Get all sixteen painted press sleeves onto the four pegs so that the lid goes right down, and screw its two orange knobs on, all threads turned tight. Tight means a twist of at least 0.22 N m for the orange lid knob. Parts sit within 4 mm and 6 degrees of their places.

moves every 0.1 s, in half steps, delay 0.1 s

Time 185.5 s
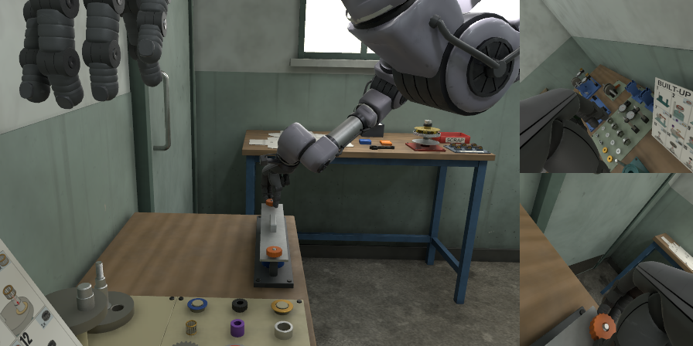C516 R511609542499600503472497596025t511526624i522566625m505567625r488543556l472540551e589532548 L476511325500600500522500598096t515512623i526395624m505394625r484394622l460398603e549509364

R503500500501542498500
R504498501500526500500
R504498501500512500500
Rt514539482
R503500500
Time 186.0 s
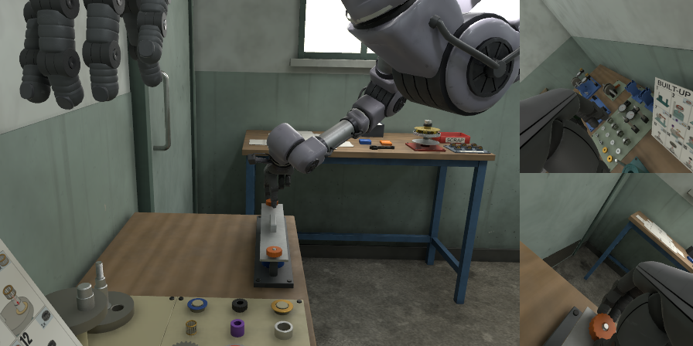C516 R511609542500600504492496600025t510526624i522566625m505567625r488543556l472540551e585535545 L476511325500600500522500598096t515512623i526395624m505394625r484394622l460398603e549509364

hold
R503498500500510500500
R503498500500516500500
R503500500500520500500
R503500500500520500500
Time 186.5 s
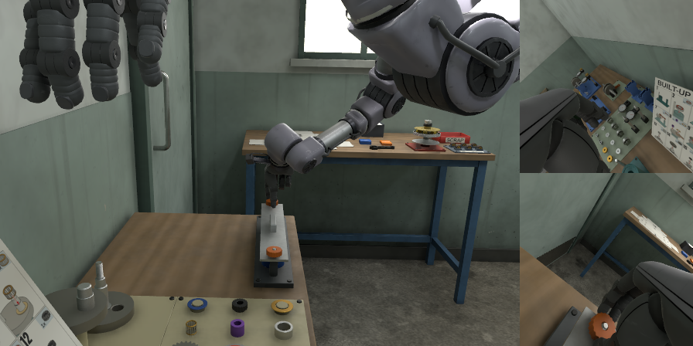C516 R512609542500600504500496600025t511526624i522566625m505567625r488543556l472540551e584536544 L476511325500600500522500598096t515512623i526395624m505394625r484394622l460398603e549509364

R503498500500514500500t514539483i498479493
hold
hold
Rt512530490i498484495m500485494
R500496500t504511498i499494499m500495499
Rt499500500i500501500m500501500
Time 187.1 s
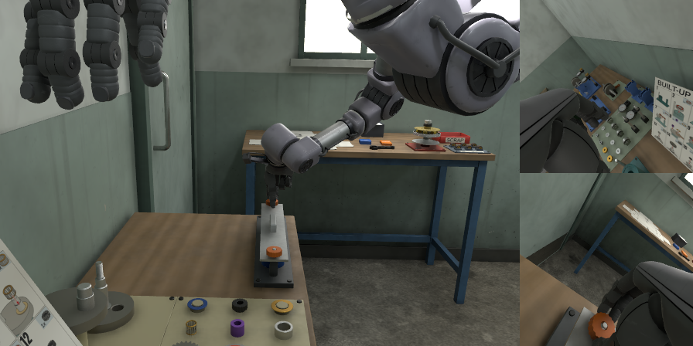C516 R512609542500600504505496600026t512526624i522567626m505567625r488543556l472540551e583537544 L476511325500600500522500598096t515512623i526395624m505394625r484394622l460398603e549509364

Rt500500499
Rt500500499m500501499
Rt501500500i500500499
R500500500t501498500i500502500m500503500
Rt502494500i501506500m500506500r500499503l500499502
Rt503491500i501510500m500509500r500498506l500499504
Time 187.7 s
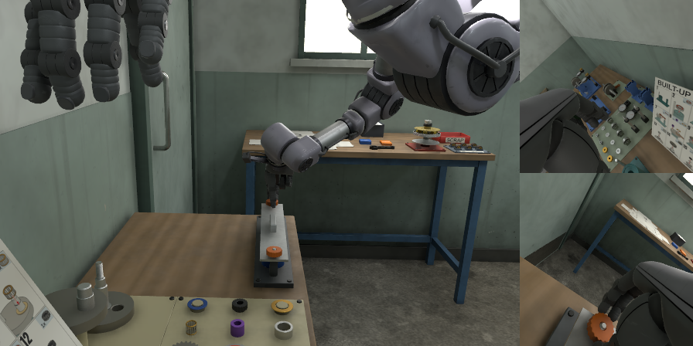C516 R512609542500600504506496600033t512523624i523570625m505570625r488543556l472540551e583537544 L476511325500600500522500598096t515512623i526395624m505394625r484394622l460398603e549509364

Rt502494500i501507500r500497507l500499504
Rt502497500i500502500m500503500r500499506l500499505
R500498500t501500500r500500504l500499504
R500490500l500499503
R500476500
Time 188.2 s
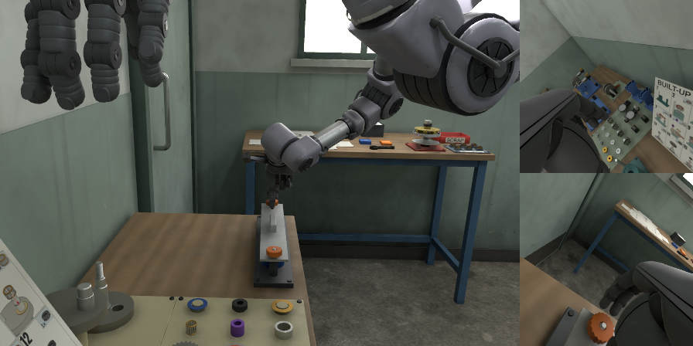C516 R512608542500600504506496600047t515516624i523577625m505578625r489540565l473538558e583536545 L476511325500600500522500598096t515512623i526395624m505394625r484394622l460398603e549509364

R496454499r500500501l500500501
R491438496500498500500
R477436491498486499500
R466440483500474497500
R456444479501470498500
